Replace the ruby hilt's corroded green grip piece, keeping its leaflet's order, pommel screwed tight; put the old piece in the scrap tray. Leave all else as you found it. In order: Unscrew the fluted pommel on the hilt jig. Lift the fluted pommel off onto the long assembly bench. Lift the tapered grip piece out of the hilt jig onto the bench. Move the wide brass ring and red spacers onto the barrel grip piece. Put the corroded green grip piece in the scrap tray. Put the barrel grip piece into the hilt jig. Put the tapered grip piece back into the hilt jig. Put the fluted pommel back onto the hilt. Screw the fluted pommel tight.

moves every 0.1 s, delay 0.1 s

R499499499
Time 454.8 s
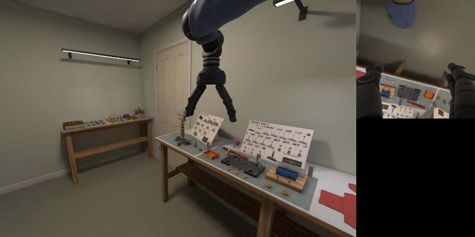C512 R531523386500600501419500559152t500408677i515590678m485590678e558449273 E537512

B501501500
B505503502
B510506504
B515509505
B520512507
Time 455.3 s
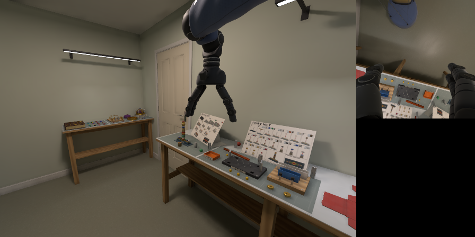C512 R531523386500600501420500559152t500408677i515590678m485590678e558449273 E537512

B526516509
B530519510
B534521511
B538524513
B542526515
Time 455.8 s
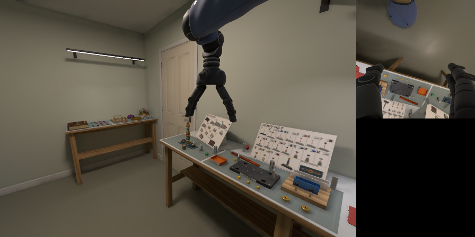C512 R531523386500600501420500559152t500408677i515590678m485590678e558449274 E537512

B547529516
B549531517
B552532518
B554534519
B556536520
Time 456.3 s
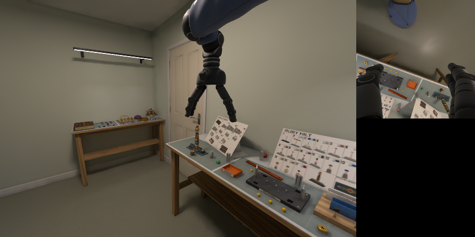C512 R531523386500600501419500559152t500408677i515590678m485590678e558449273 E537512

B558536520
B559537520
B559538521
B560538521
B560538521
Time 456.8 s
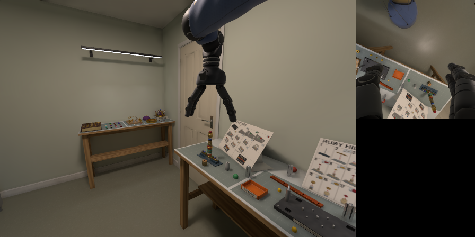C512 R531523386500600501419500559152t500408677i515590678m485590678e558449273 E537512

B559537520
B558536520
B556535519
B554534519
B552533518
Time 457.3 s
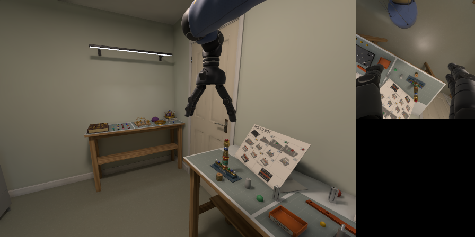C512 R531523385500600500420500559152t500408677i515590678m485590678e558449273 E537512

B549531517
B546529516
B543527515
B539524513
B534521512
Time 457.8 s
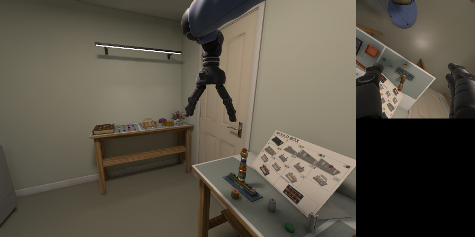C512 R531523385500600500420500559152t500408677i515590678m485590678e558448272 E537512

B530518510
B525515509
B520513507
B515510505
B510506503
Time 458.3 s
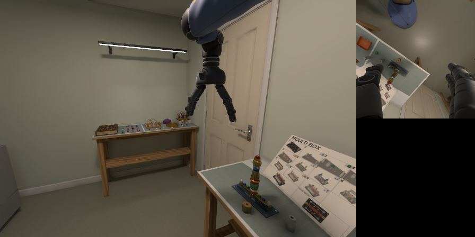C512 R531523385500600500420500559152t500408677i515590678m485590678e558448272 E537512

B505503502
hold
hold
hold
hold
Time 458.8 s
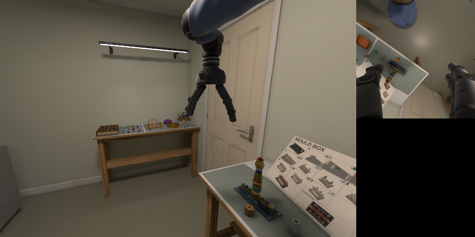C512 R531523385500600501420500559152t500408677i515590678m485590678e558449273 E537512

hold
hold
hold
R505502500500501500500t500506500i500494500m500494500e503500500
R513507501500503500500t500512500i500488500m500488500e508500499
R525514503500506500500t500511500i500489500m500489500e520504503
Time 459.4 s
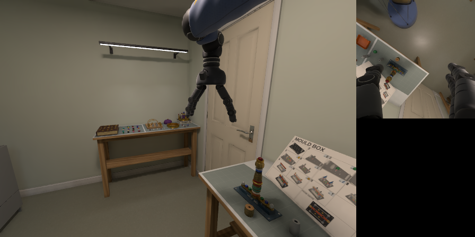C512 R533524386500600500420500560152t500412677i515586679m485586679e559448273 E537512

R535520505500510500500t500510499i500490499m500490499e531509508
R544524506500514500500t500507499i500489499m500489499
R547525506500517500500t500506500i500489500m500489500
R547526506500519500500t500506500i500488500m500488500
R546526506500520499500t500507500i500487500m500487500e535517510
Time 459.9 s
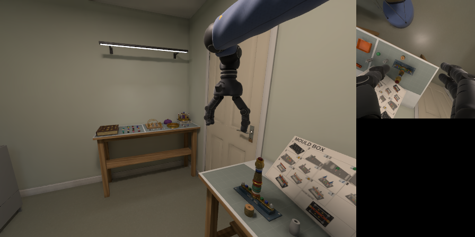C512 R554536389500600500437500578120t500426677i515568678m485568678e579455277 E537512

R546526506500520499500t500508500i500488500m500488500e527512505
R546525506500520499500t500508500i500488500m500488500e526513505
R546525506501519499500t500508500i500488500m500488500e529517509
R546526507501518499500t500509500i500488500m500488500e530520510
R544525507500515499500t500509500i500488500m500488500
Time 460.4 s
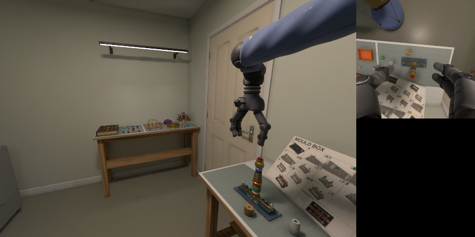C512 R579551393500600500469500595089t500438677i515550678m485550678e594462280 E537512

R539522506500512500500t500510500i500488500m500488500
R527515504500508500500t500510500i500495500m500495500
R517509502500504499500t500511500i500495500m500495500
R506503501t500512500i500497500m500497500
Rt500512500
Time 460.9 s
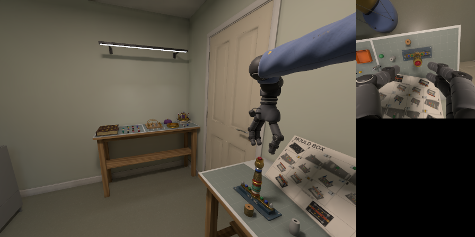C512 R595560396499600499485500599062t500453677i515538678m485538678e601468283 E537512

Rt500506499i500494499m500494499
Rt500502500i500499500m500499500
Rt500506499i500496499m500496499
Rt500502500i500502500m500502500
hold
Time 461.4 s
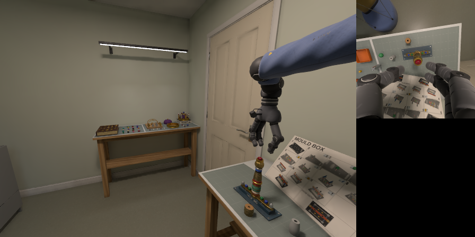C512 R596560396500600500485500599047t500463676i515533678m485533678e601468283 E537512

hold
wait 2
R497498499
hold
R497498500
R498498500
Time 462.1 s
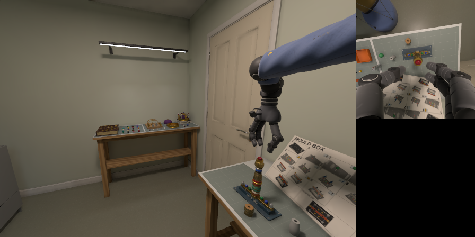C512 R595560396500600500485500599049t500464676i515535678m485535678e601468283 E537512

hold
E499501
E483508
E455521
E421537
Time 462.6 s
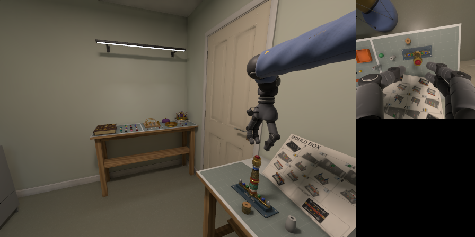C513 R590559399500600500482500598049t500464676i515535678m485535678e599468286 E535513

E397548
E390551
E405544
E437529
hold
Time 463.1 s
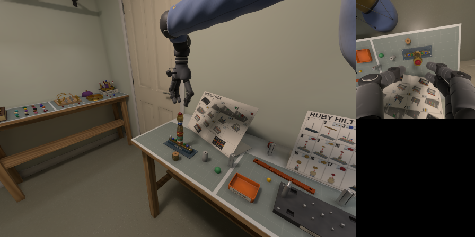C527 R491554420500600500435500576049t500464676i515535678m485535678e556462328 E504527

hold
hold
hold
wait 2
R498507499
R497516499
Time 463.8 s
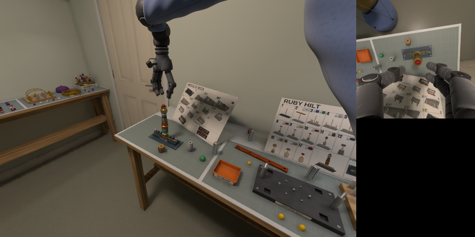C528 R483553420500600500431500573049t500464676i515535678m485535678e552462331 E502528

R497525500
R496529500e507515514
R496532500501500500500e507515514
R497529499e507515513
R499524498e507514512
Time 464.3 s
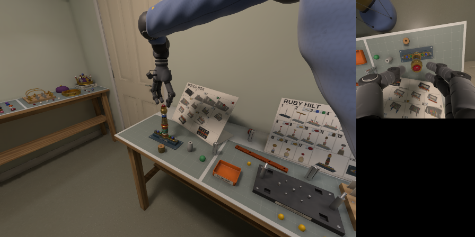C528 R481568420500600500432500573049t500464676i515536678m485536678e556469337 E502528

R500517499e505511509
R500508499
R499502498
hold
hold
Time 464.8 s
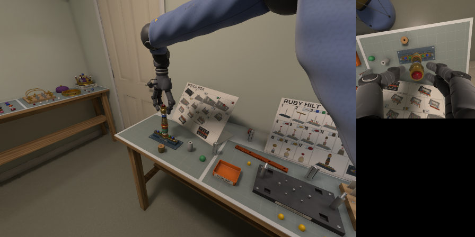C528 R481575420500600500432500573049t500464676i515536678m485536678e558471339 E502528

hold
Rt500503500i500497500m500497500
Rt500504500i500496500m500496500
Rt500504500
Rt500504500i500496500m500496500
Rt500504501i500496501m500496501
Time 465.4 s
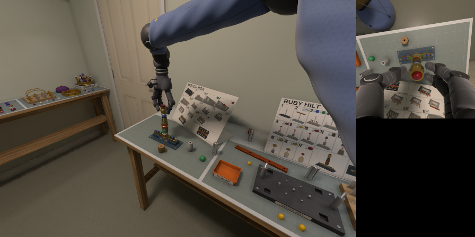C528 R481575420500600500432500573041t500468676i515532678m485532678e558471339 E502528

Rt500504501i500496501m500496501
Rt500504500i500496500m500496500
Rt500506500i500495500m500495500
Rt500506500i500494500m500494500
Rt500505500i500495500m500499500
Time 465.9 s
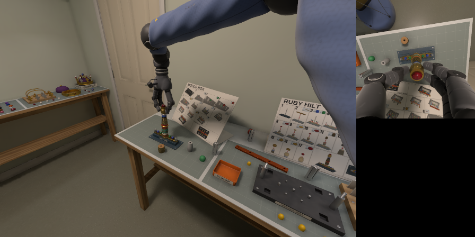C528 R481575420500600500432500573030t500474677i515526678m485527678e558471339 E502528

R499499499t500505498i500496499m500496499
Rt500516494i500488496m500487496
Rt500525488i500481492m500479492
Rt500527487i500479491m500478491
R499499499500498500500t500528488i500478492m500478492
R499498500500484500500
R499498500500468500500
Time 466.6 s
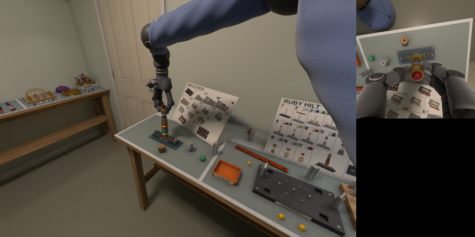C528 R481575420500600500429500570026t500476676i515524678m485525678e558470338 E502528

R499498500500455500500e486488490
R499498501500447500500
R499498501500444500500e482485486
R499498501500443500500
R498498501500443500500
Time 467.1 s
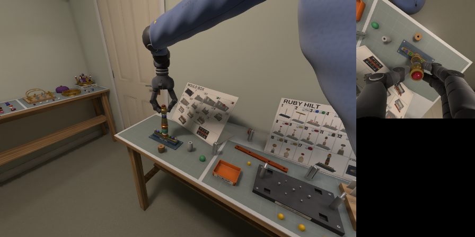C528 R482575421500600500401500489026t500476676i515524678m485524678e550463331 E502528

R498498500500443501500e481488486
R498498500500443501500
R497498500501444500500
R497498500501447500500
R497498499500450501500
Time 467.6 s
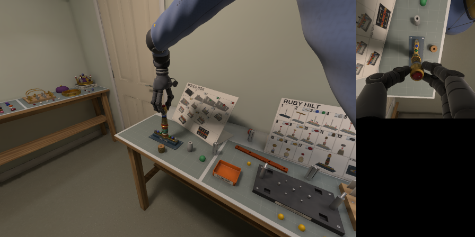C528 R481575422500600500460500408025t500476676i515524678m485524678e541456323 E502528

R498498499500451501500e493499498
R498498499500451500500e498502501
R498498498500452500500e499503503
R497498498500451500500e499503503
R498498498500451501500e499502503
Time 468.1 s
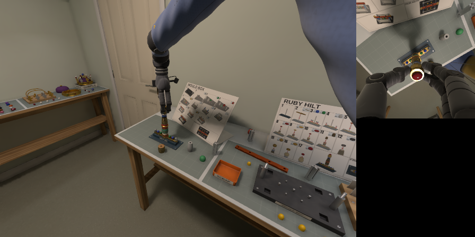C528 R481575421500600500539500408025t500476676i515524678m485524678e539455321 E502528

R498498498500451501500e499502502
R498498497500451500500e499503502
R499498497500451500500e499503503
R499498497500451500500e500503503
R499498497500451500500e500502503
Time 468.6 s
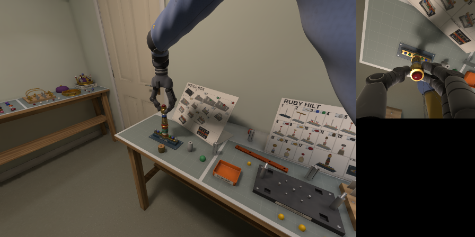C528 R480575421500600500599500483025t500476676i515524678m485524678e539455321 E502528

R499498498500452501500e500502503
R500498498500452501500e500502503
R500498498500456500500e500503503
R500498498500464500500e500504503
R500498499500480500500
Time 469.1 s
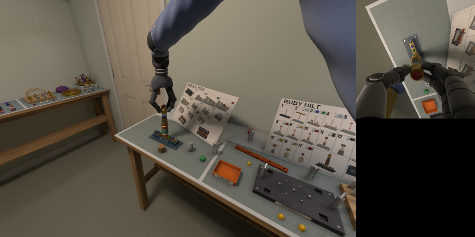C528 R480575420500600500577500563025t500476676i515524678m485524678e539454321 E502528

hold
hold
Rt500525489i500481493m500481493
Rt500512496i500491497m500491497e504505508
Rt500499500i500501500m500501500
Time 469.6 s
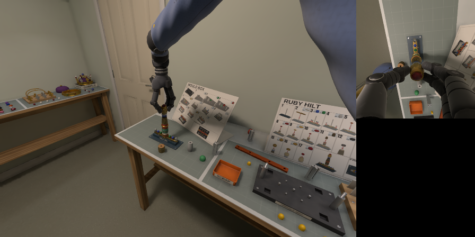C528 R481575420500600500569500572026t500476676i515524678m485524678e539454320 E502528

R500498499500503500500t500498500i500502500m500502500
R499498499500517500500t500498500i500503500m500503500
R498499499500533500500t500497500i500504500m500504500
R499499500500545500500t500492500i500508500m500508500
R499499500500553500500t500491500
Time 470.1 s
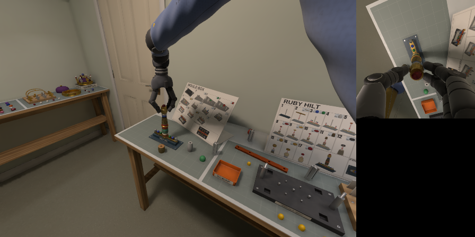C528 R481575421500600500593500537037t500470677i515529678m485530678e545457325 E502528

R498500500500557499500t500495500m500504500
R498499500500557499500i500501500
R498499499500557499500
R500499499500557499500
R499499499499557499500
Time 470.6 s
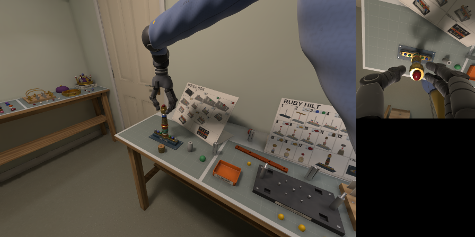C528 R481575421500600501578501437046t500465677i515533678m485534678e553466334 E502528

R499500500499556499500
R499500500500555499500e507519516
R500499499500554499500
R500499498500553499500
R500500498500552499500
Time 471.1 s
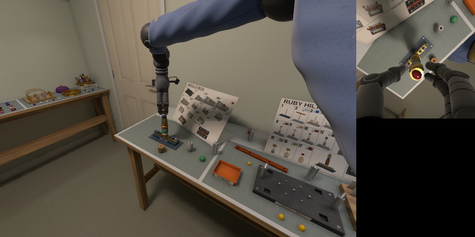C528 R481575421499600500486500401046t500465677i515533678m485534678e559475342 E502528

R500500498500552499500e504517512
R500499498500552499500
R499498498500551499500
R499499498500550500500
R499500498499549500500e502515509
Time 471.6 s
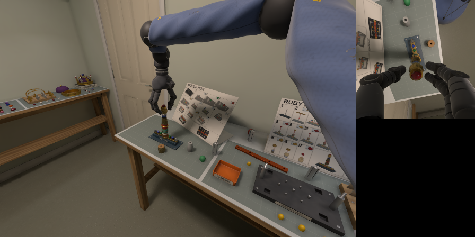C528 R481575421500600501416500446046t500465677i515533678m485534678e563482347 E502528

R500500498499548499500
R499498498500547499500e498508505
R498498498500548499500e499503502
R498499497500547499500e498502501
R499499498500547499500e498503501
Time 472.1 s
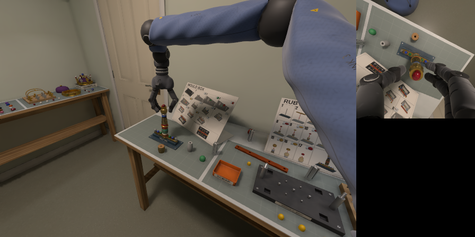C528 R481575421500600500408500540046t500465677i515533678m485534678e564486349 E502528

R499499498500547500500e498503502
R498499498500547500500e498500500
R498499498500544500500e494490494
R498498499500538499500e490483489
R498497498501524500500e492487492
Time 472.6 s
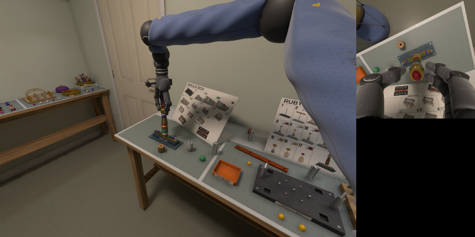C528 R481575420500600500461500592046t500465677i515533678m485534678e563484348 E502528

hold
R500500499500501500500
hold
hold
Rt500505500i500496500m500496500
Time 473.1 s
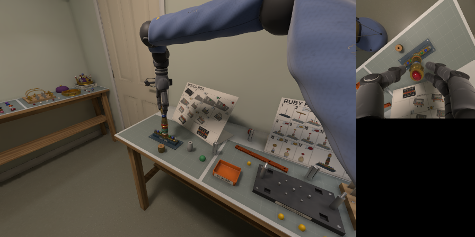C528 R481575420500600500474500597046t500465677i515533678m485534678e562480345 E502528

Rt500506500i500495500m500495500
Rt500506500i500495500m500495500
Rt500506500i500495500m500495500
Rt500506500i500495500m500495500
Rt500506500i500495500m500495500
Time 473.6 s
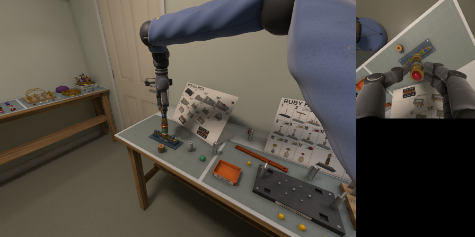C528 R481574420500600500474500597031t500473677i515527678m485527678e562480345 E502528

Rt500501500i500495500m500500499
Rt500506498i500496499m500496499
R499499499t500517494i500488496m500487496
Rt500526488i500481492m500480493
R499499499500497500500t500528487i500479492m500479493
R499498499500484500500t500528487i500478492m500478493e492487491
R500498500500469500500e488480486
R500498500501461500500m500479493
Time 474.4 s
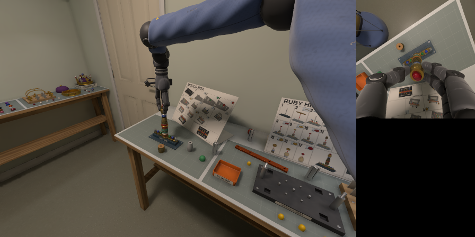C528 R481575420500600500459500591025t500476676i515524678m485525678e561478344 E502528

R500498500500459501500
R500498500500457501500
R499498500500452500500
R499498501500447500500
R499498501500445500500
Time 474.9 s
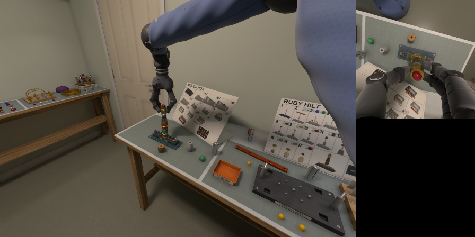C528 R481575421500600500405500532025t500476676i515524678m485525678e557470338 E502528

R498497501500444501500e485485486
R498497501500443501500
R498497501501443501500
R497497500501443501500e482487485
R497497500501442501500
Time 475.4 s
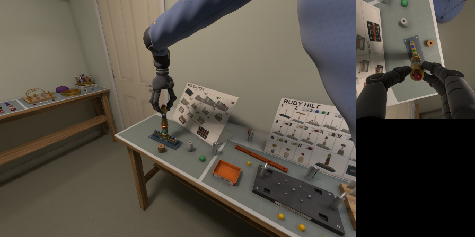C528 R482575421500600500425500434025t500476676i515524678m485525678e550462331 E502528

R497497500500443500500
R497497499500443500500
R497497499500447501500
R497497498500450501500e490496495
R497497498500451501500e495500499
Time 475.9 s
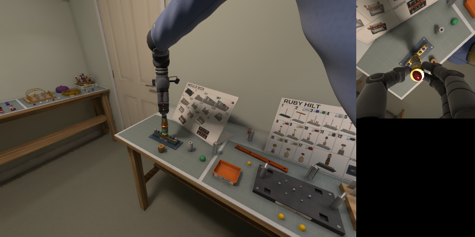C528 R481575422500600500518500402025t500477676i515524678m485525678e540456322 E502528

R497497498500451501500e499502502
R498497497500450500500e500503503
R498497497500450500500e499502503
R498497497500451500500e499502502
R499497497500451500500e499503502
